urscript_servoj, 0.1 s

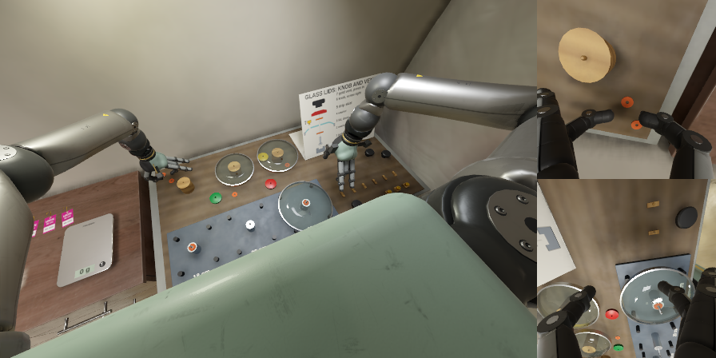R joints 91 83 -105 119 -74 -3 -50, 386 -408 157, 1 9 -100, -100 9 0, 90, tips 0 -54 145, 23 101 130, 0 53 147, -23 103 129. L joints 85 16 -121 48 -62 18 47, 663 225 63, 0 0 -100, -16 99 0, 31, tips 0 25 129, 23 -100 132, 0 -24 130, -23 -103 129. Torso joints 819. Base. Camera 116 -27 732, 47 -20 -86, -38 -92 0
servoj([1.5919, 1.4427, -1.8310, 2.0728, -1.2981, -0.0492, -0.8681]) # right
rq_move(73) # right
set_thumb([0.000, -0.054, 0.145]) # right
set_index([0.023, 0.101, 0.130]) # right
set_middle([0.000, 0.053, 0.147]) # right
set_ring([-0.023, 0.103, 0.129]) # right
servoj([1.4820, 0.2717, -2.1162, 0.8295, -1.0754, 0.3074, 0.8169]) # left
rq_move(192) # left
set_thumb([0.000, 0.025, 0.129]) # left
set_index([0.023, -0.100, 0.132]) # left
set_middle([0.000, -0.024, 0.130]) # left
set_ring([-0.023, -0.103, 0.129]) # left
set_torso([0.819])
set_base([0.000, 0.000, 0.0000])

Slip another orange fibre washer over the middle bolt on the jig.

servoj([1.5919, 1.4436, -1.8310, 2.0738, -1.2978, -0.0492, -0.8681]) # right
set_index([0.023, 0.103, 0.129]) # right
set_middle([0.000, 0.053, 0.146]) # right
set_ring([-0.023, 0.103, 0.128]) # right
servoj([1.4200, 0.1935, -2.1578, 0.6556, -1.0432, 0.3668, 0.7688]) # left
rq_move(193) # left
set_index([0.023, -0.104, 0.128]) # left
set_ring([-0.023, -0.103, 0.130]) # left
